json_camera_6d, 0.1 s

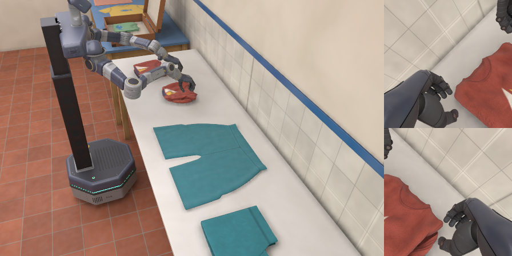R -36 -249 2143, 8 75 66, 87 -37 32, 30, tips 15 25 124, 21 70 125, 4 69 125, -13 71 122, -28 72 109. L -114 -383 2312, 10 78 62, -99 15 -3, 31, tips 15 -24 124, 21 -70 125, 4 -70 125, -13 -71 122, -28 -73 109. Base. Camera 1226, 1 -79 -62
{"right": {"position": [-0.036, -0.249, 2.143], "rotation": [-0.479, -0.549, 0.684, 0.874, -0.369, 0.316], "gripper": 0.030, "thumb": [0.015, 0.025, 0.124], "index": [0.021, 0.070, 0.125], "middle": [0.004, 0.069, 0.125], "ring": [-0.013, 0.071, 0.122], "little": [-0.028, 0.072, 0.109]}, "left": {"position": [-0.114, -0.383, 2.312], "rotation": [0.113, 0.614, -0.781, -0.989, 0.147, -0.028], "gripper": 0.031, "thumb": [0.015, -0.024, 0.124], "index": [0.021, -0.070, 0.125], "middle": [0.004, -0.070, 0.125], "ring": [-0.013, -0.071, 0.122], "little": [-0.028, -0.073, 0.109]}, "base": [0.000, 0.000, 0.000]}

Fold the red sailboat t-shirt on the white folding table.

{"right": {"position": [-0.021, -0.247, 2.149], "rotation": [-0.472, -0.548, 0.690, 0.880, -0.343, 0.329], "gripper": 0.030, "thumb": [0.015, 0.024, 0.124], "index": [0.021, 0.069, 0.125], "middle": [0.004, 0.068, 0.125], "ring": [-0.013, 0.071, 0.122], "little": [-0.027, 0.073, 0.109]}, "left": {"position": [-0.101, -0.383, 2.321], "rotation": [0.113, 0.616, -0.779, -0.991, 0.125, -0.045], "gripper": 0.030, "thumb": [0.015, -0.024, 0.124], "index": [0.021, -0.069, 0.125], "middle": [0.004, -0.069, 0.125], "ring": [-0.013, -0.070, 0.122], "little": [-0.028, -0.072, 0.109]}, "base": [0.000, 0.000, 0.000]}
